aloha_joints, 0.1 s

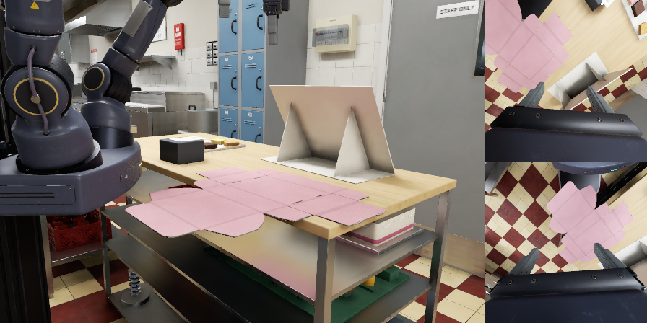R joints -16 10 7 78 -20 100 21, 404 -190 1250, 0 0 -100, 0 100 0, 110. L joints -21 34 -2 49 -24 101 4, 544 165 1230, 5 8 -100, 19 98 9, 84. Torso joints 549. Base. Camera 400 -917 1103, 5 98 -20, 100 -5 1
[-0.368, 0.602, -0.037, 0.861, -0.411, 1.761, 0.072, 0.77, -0.279, 0.171, 0.131, 1.359, -0.348, 1.748, 0.370, 1.00, 0.549, 0.000, 0.000, 0.000]

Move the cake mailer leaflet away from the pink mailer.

[-0.337, 0.643, -0.032, 0.899, -0.544, 1.596, -0.199, 0.54, -0.279, 0.170, 0.131, 1.359, -0.347, 1.748, 0.371, 1.00, 0.549, 0.000, 0.000, 0.000]
